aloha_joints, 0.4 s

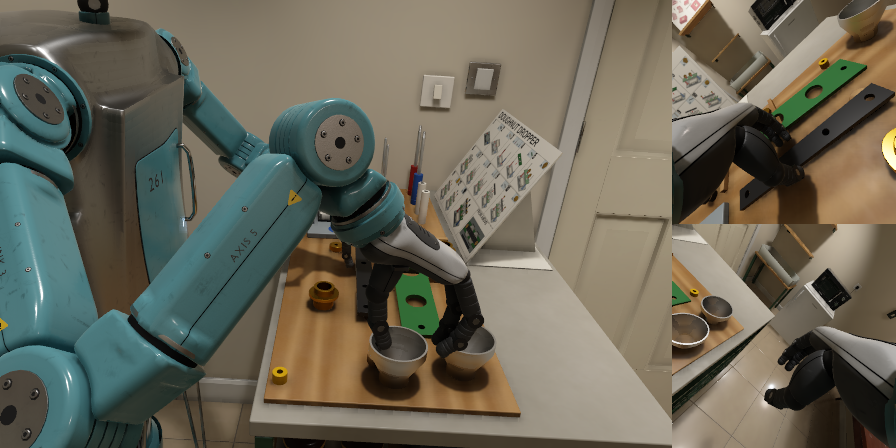R joints 40 49 -10 122 51 -101 27, 469 -322 224, -1 -1 -100, 100 8 -1, 42, tips 15 18 124, 21 75 125, 4 75 125. L joints 32 37 -45 120 18 -84 54, 461 166 45, 1 -5 -100, -100 0 -1, 45, tips 15 -17 124, 22 -76 125, 4 -76 126. Torso joints 350. Base. Camera 373 -751 532, 3 91 -41, 100 0 7
[0.563, 0.639, -0.788, 2.092, 0.310, -1.459, 0.938, 0.47, 0.015, -0.017, 0.124, 0.022, -0.076, 0.125, 0.004, -0.076, 0.126, 0.698, 0.853, -0.171, 2.133, 0.890, -1.766, 0.465, 0.44, 0.015, 0.018, 0.124, 0.021, 0.075, 0.125, 0.004, 0.075, 0.125, 0.350, 0.000, 0.000, 0.000]

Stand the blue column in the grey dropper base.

[0.584, 0.638, -0.775, 2.115, 0.334, -1.498, 0.934, 0.39, 0.015, -0.024, 0.123, 0.021, -0.073, 0.125, 0.004, -0.073, 0.125, 0.698, 0.853, -0.171, 2.133, 0.890, -1.766, 0.465, 0.44, 0.015, 0.018, 0.124, 0.021, 0.075, 0.125, 0.004, 0.076, 0.125, 0.350, 0.000, 0.000, 0.000]
